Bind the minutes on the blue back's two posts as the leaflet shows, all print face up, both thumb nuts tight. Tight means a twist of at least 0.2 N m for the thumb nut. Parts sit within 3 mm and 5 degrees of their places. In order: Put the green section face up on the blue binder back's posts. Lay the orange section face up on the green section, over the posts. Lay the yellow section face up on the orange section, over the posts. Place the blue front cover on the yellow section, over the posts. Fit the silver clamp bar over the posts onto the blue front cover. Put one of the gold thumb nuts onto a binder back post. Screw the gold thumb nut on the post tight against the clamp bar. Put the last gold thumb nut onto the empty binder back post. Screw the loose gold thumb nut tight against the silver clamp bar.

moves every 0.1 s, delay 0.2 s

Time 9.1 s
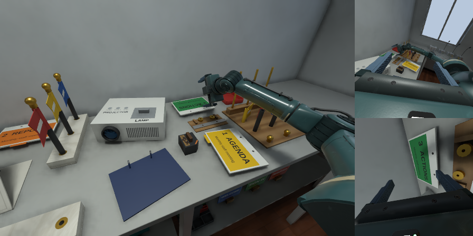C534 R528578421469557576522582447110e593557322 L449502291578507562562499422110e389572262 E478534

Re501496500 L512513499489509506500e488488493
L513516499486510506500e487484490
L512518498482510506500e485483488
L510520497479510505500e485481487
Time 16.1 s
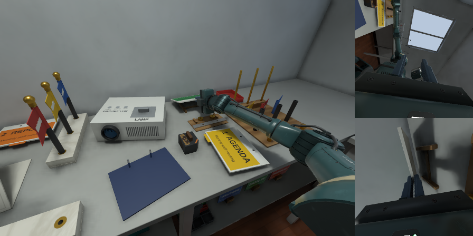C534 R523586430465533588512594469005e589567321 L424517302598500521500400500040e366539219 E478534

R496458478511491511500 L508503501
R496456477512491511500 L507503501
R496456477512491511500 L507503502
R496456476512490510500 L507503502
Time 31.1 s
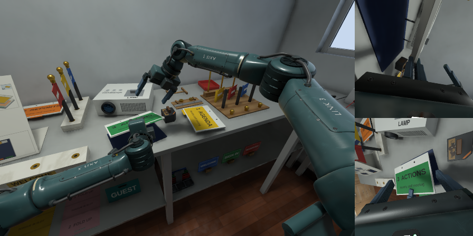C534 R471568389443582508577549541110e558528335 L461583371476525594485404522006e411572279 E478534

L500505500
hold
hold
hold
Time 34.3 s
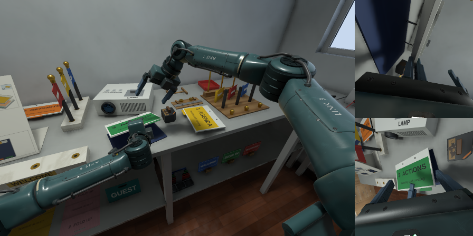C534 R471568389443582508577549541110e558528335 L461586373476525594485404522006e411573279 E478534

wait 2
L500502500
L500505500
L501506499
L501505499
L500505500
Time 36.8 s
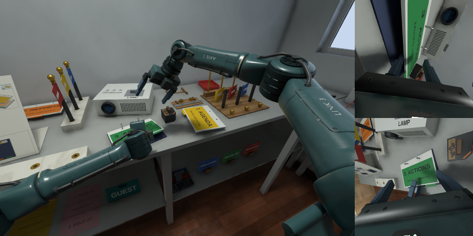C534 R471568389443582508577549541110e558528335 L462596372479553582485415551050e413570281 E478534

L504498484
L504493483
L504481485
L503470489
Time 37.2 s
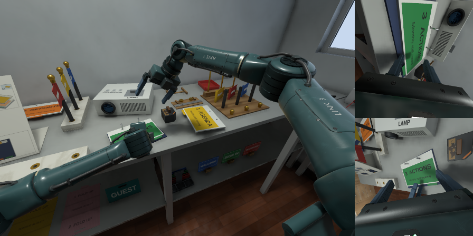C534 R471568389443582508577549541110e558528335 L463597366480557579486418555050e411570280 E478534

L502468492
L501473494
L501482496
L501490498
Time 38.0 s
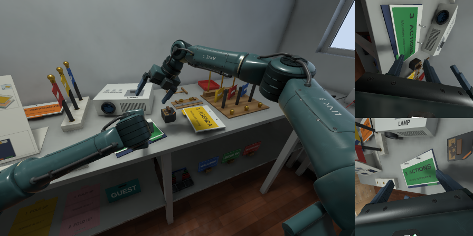C534 R471568389443582508577549541110e558528335 L465581360480557579485418555050e410564282 E478534

hold
hold
hold
L500501501
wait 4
B500501499
B499503497
B498505495
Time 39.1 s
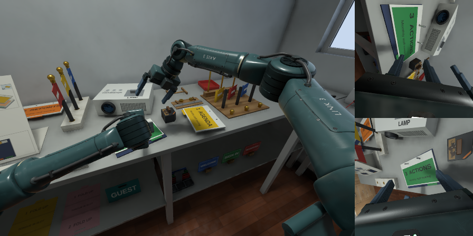C534 R471568389443582508577549541110e558528335 L465581360480557579485418555050e410564282 E478534

B497507494
B497509493
B496510492
B495512490
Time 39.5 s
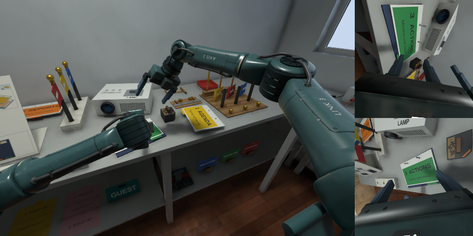C534 R471568389443582508577549541110e558528334 L465581360480557579486418555050e410564282 E478534

B494514488
B494515487
B494516486
L500500500 B493518484
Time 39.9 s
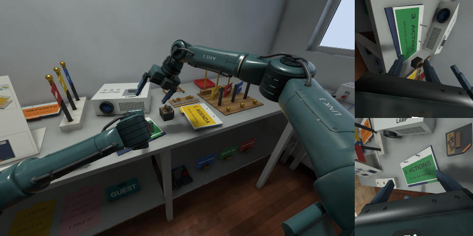C534 R471568389443582508577549541110e558528334 L465581360480557579485418555050e410564282 E478534

B492519483
B491521482
B491522481
B491524479
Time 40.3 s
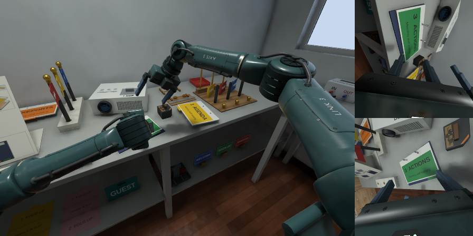C534 R471568389443582508577549541110e558528333 L465581360480557579485418555050e410564281 E478534

B490526478
B489527477
B489528476
L500500500 B489529475
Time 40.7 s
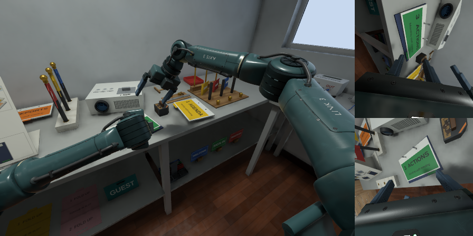C534 R471568389443582508577549541110e558528334 L465581360480557579486418555050e410564282 E478534

B488530474
B488532472
B487533471
B487533471
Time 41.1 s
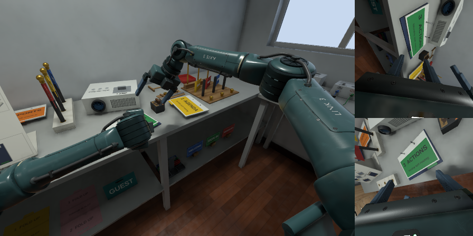C534 R471568389443582508577549541110e558528332 L465581360480557579486418555050e409564281 E478534

B487535470
B487535470
B486536470
B485537469
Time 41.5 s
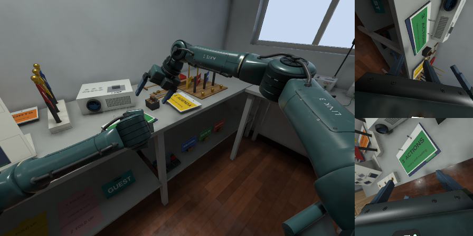C534 R471568389443582508577549541110e558528333 L465581360480557579486418555050e409564281 E478534

B486537468
B485538466
B485539466
B485540466
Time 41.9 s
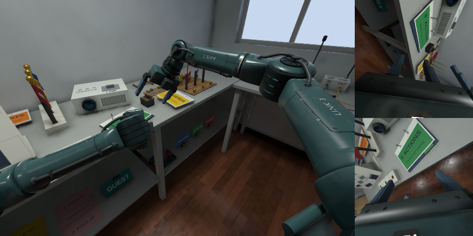C534 R471568389443582508577549541110e558528332 L465581360480557579486418555050e409564281 E478534

B485541465
B485541465
B484541465
B484540465
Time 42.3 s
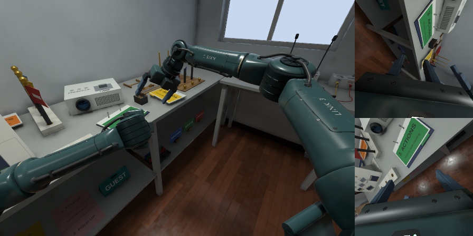C534 R471568389443582508577549541110e558528332 L465581360480557579485418555050e409564281 E478534

B485540465
B485541465
B484541465
B484541464
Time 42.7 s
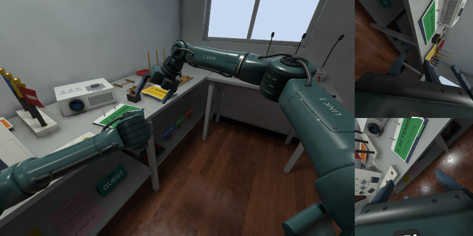C534 R471568389443582508577549541110e558528332 L465581360480557579486418555050e409564281 E478534

B484541465
B485541465
B485540465
B485540466
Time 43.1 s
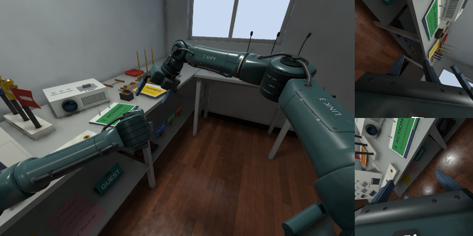C534 R471568389443582508577549541110e558528332 L465581360480557579486418555050e409564281 E478534

B485539467
B485539467
B485538467
B486537467
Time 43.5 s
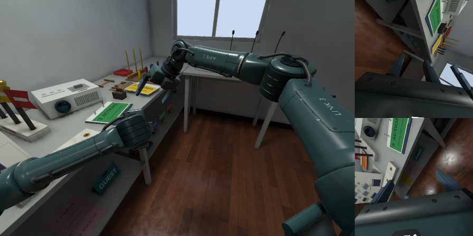C534 R471568389443582508577549541110e558528335 L465581360480557579485418555050e410564282 E478534

B486537468
B486536469
B486536469
B486535470
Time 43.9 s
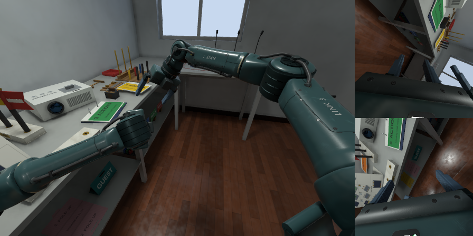C534 R471568389443582508577549541110e558528335 L465581360480557579486418555050e410564282 E478534

B487533471
B487533472
B488531473
B488531474
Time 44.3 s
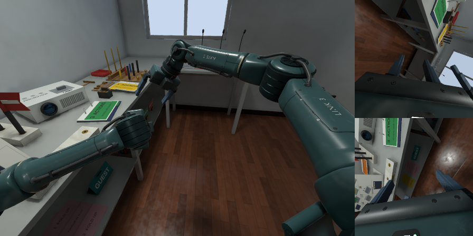C534 R471568389443582508577549541110e558528335 L465581360480557579486418555050e410564282 E478534

B489530475
B489528475
B489526476
B490525479
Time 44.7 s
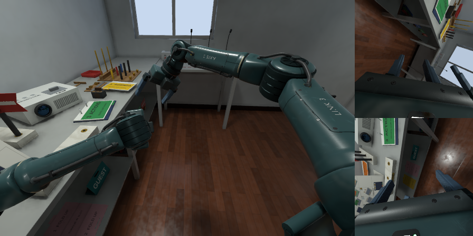C534 R471568389443582508577549541110e558528335 L465581360480557579486418555050e410564282 E478534

B491525479
B491523480
B491521482
B492519484
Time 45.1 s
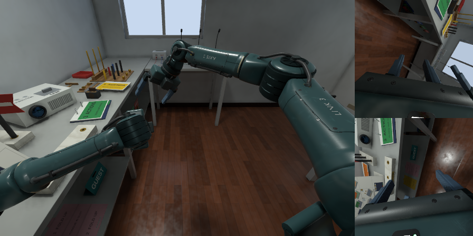C534 R471568389443582508577549541110e558528335 L465581360480557579485418555050e410564282 E478534

B493518484
B494516485
B494515487
B494514489
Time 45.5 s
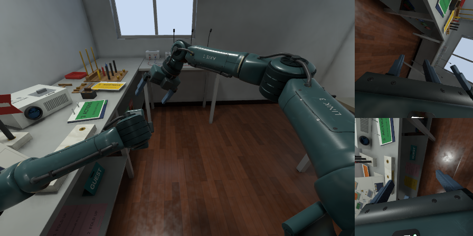C534 R471568389443582508577549541110e558528334 L465581360480557579485418555050e410564282 E478534

B495512490
B496510491
B497508493
B497507494
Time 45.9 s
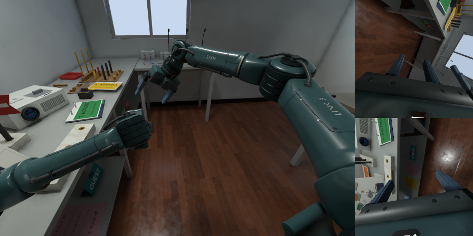C534 R471568389443582508577549541110e558528334 L465581360480557579485418555050e410564282 E478534

B498505496
B499503497
hold
hold
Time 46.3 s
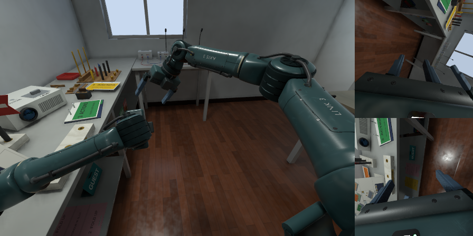C534 R471568389443582508577549541110e558528335 L465581360480557579485418555050e410564282 E478534

hold
E503500
E518500
E546500
E579500
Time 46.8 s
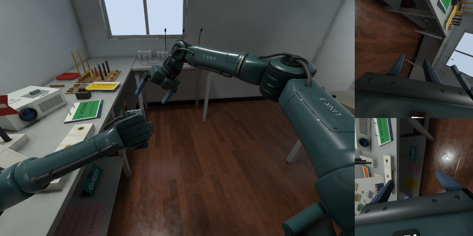C534 R472568389443582508577549540110e559528334 L466581360480557580486418555050e410564282 E478534

E610500
E632500
E643500
E642500
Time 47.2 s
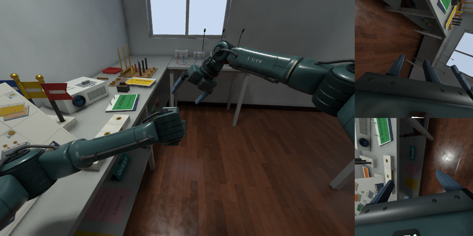C534 R528568389450582527586549511110e591528307 L512581364509557581506418557050e433564310 E498534

E628500
E604500
E570500
hold
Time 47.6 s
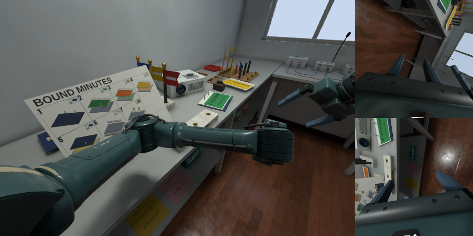C534 R611568345474582551578549461110e617528242 L584581334554557562537418544050e488564333 E533534

hold
hold
hold
hold
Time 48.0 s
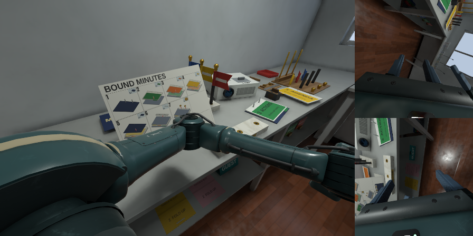C534 R629568323483582555569549447110e617528221 L601581317564557552544418536050e506564333 E543534

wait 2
L500499501
L503494506501499497500
L506485516503498492500e496492506
L510475526505497487500e492485511
L512462536506497483500e489480514
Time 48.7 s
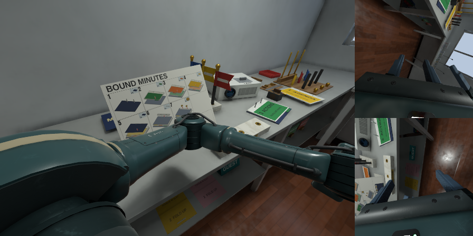C534 R630568322483582555569549447110e617528220 L601580317565556552543417536050e507564334 E543534

L512449544508497478500e486475516
L510436549511498475500e481470518
L505424549513501473500e477465518
L498413549515503472500e471462518
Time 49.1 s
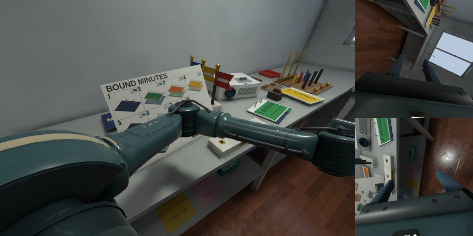C534 R630568322483582555569549447110e616528220 L607560335575528560514405527050e500552341 E543534

L490406545517506473500e466461516
L481405539519509477500e462460513
L472407534520511482500e456460510
L463411530520512487500e453461506
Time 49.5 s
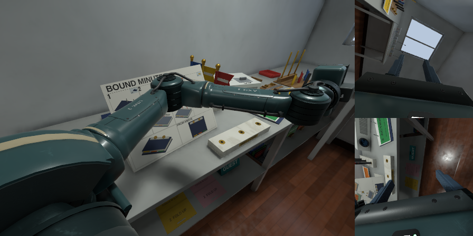C534 R630568322483582555569549447110e617528220 L605521355581481556475403504050e486534348 E543534

L456421526519511493500e449465502
L451436525517509500500e448471498
L446448528514506505500e447476495
L443461531510502508500e449482492
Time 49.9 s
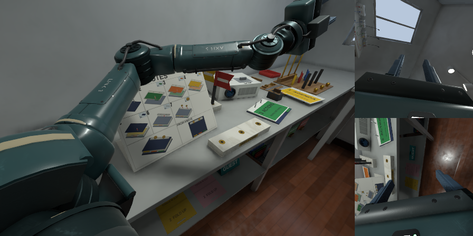C534 R630568322483582555569549447110e617528220 L587484368583455532459411482050e464519349 E543534

L439471536506497510500e451488490
L438482538501494511500
L437489540497492511500e460498489
L439496538495490510500e465501489
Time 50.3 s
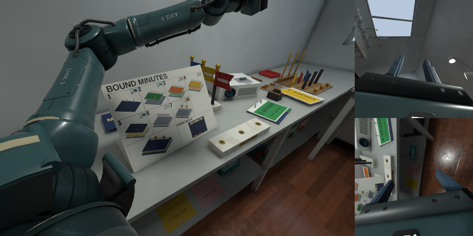C534 R630568322483582555569549447110e617528220 L561468383589463527471409470050e442513345 E543534

L442500537493489508500
L449503532493490506500
L458504526493491504500
L467505519494493503500
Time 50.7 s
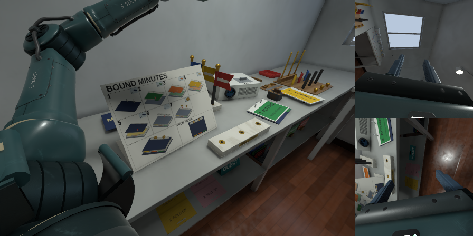C534 R630568322483582555569549447110e617528220 L537466398588476541486405474050e431514341 E543534

L478503512496496502500
L490502506498498500500
hold
hold
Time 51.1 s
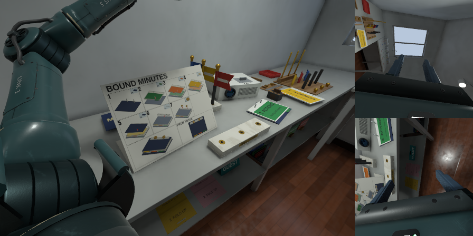C534 R630568322483582555569549447110e617528220 L522468407584484552493402481050e424516339 E543534

hold
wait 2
L500499499
hold
hold
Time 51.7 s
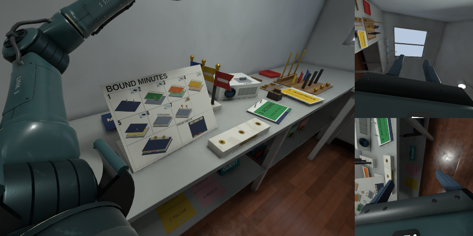C534 R630568322483582555569549447110e617528220 L522468407584484552493402482050e424516339 E543534

hold
R490489506501503505460 L491512500500502502520
R480478511503506510460 L480526501499505504500
R473470515504508512460 L470536503498507506500
R472468516504509514460 L469539501498508506500
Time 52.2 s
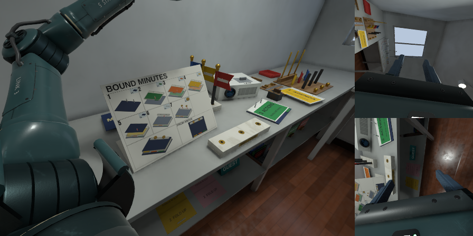C534 R628567323482581556567552446108e616527221 L520470407585485551494402482052e423517339 E543534

R471468516504509515460 L468540500498508506500
R472468516504509514460 L468541501498507506500
R472467516505510514468 L468541502498507507500
R472468516505509514500 L469541503497507507500
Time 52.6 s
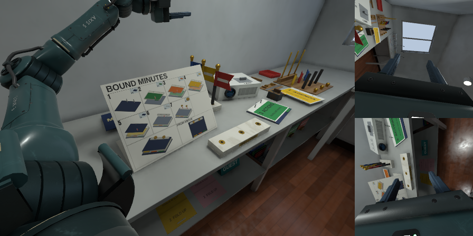C534 R616553330474573563547567442072e615524222 L507487407591494542501401485070e415530337 E543534

R472467517505509514500 L470543506496505507500
R472468517504509514500 L472545507496503507500
R473468516504509514500 L474546509495501507500
R473467516504509514500 L476547511495498508500
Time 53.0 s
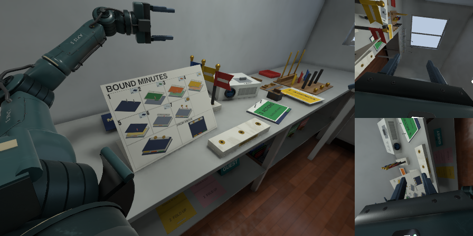C534 R602537338469561573520579442040e612518225 L492508410594507533511401490070e407540332 E543534

R473467516505509514500 L479548513494496508500
R473468516505509514500 L481548515493494508500
R475469515504509514500 L482549517493492509500
R476472514504508513500 L484549518493490509500
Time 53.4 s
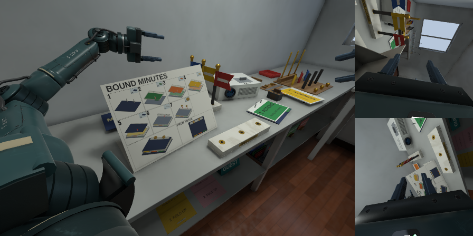C534 R590523346468549581495584447040e608512228 L482529415591520535522402499070e404543329 E543534

R479475512504507511500 L485550519492489509500
R483479510503506509500e488483504 L486549519492489508500
R488484508502504507500e490487503 L485550519492489508500
R493491505501503504500e495494503 L485547518493489508500
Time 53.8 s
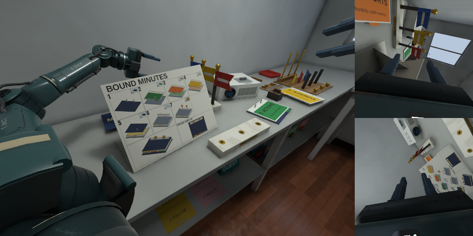C534 R580511351470539587473584453040e603505231 L475551423582536545533407514070e404544328 E543534

R497496502e498498501 L487544516494490508500
Re499499500 L489538514494491507500
L490532511495493506500
L492526509496494505500
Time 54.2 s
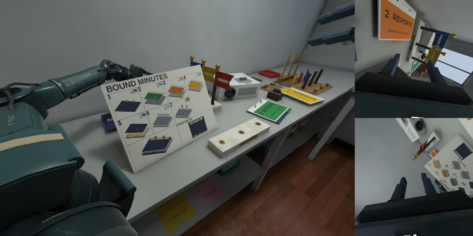C534 R578507353472536589467583455040e602504231 L468571430569550552540413529070e406543331 E543534

R500500500 L494518507497495503500
L497510504498498502500
L498505502
hold
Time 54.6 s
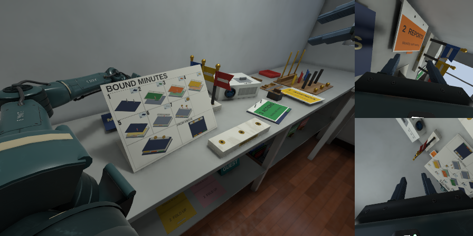C534 R578507353472536589467583455040e602503231 L465581434562557554543418538070e408543333 E543534

hold
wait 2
R500501500 L500499500
R500504500e501505500 Le499504499
R500508500e500509500 L500499500e499508499
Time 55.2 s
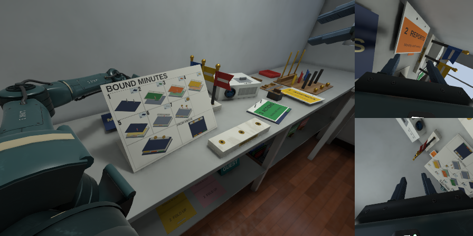C534 R577507353472536589467583455040e602504231 L465581434561558554543418538070e408542333 E543534

R500511500e500512500 Le499511499
R500514500e500515500 Le499514499
R500517500e500517500 Le499516499
R500519500e500519500 Le500518500
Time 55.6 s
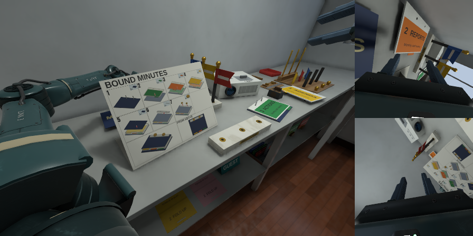C534 R577507353472536589467583455040e602504231 L465577434561558554543418538070e408542333 E543534

R500518500e500519500 Le500518500
R500518500e500519500 Le500517500
R500517500e500517500 Le501516501
R500517500e500516500 L501500500e501515501
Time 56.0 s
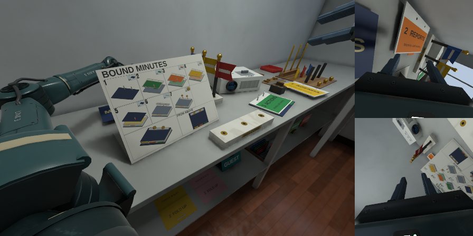C534 R578507353472536589467583455040e602503231 L465569434561558554543418538070e408541332 E543534

R500514500e500514500 Le501512501
R500510500e500510500 L500501500e501508501
R500506500e500506500 Le500505500
Re500502500
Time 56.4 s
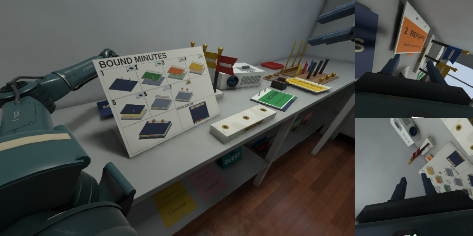C534 R578507353472536589467583455040e602504231 L465562434561557554543418538070e409541333 E543534

hold
hold
hold
L501512505500498500500
L502524510500497500500
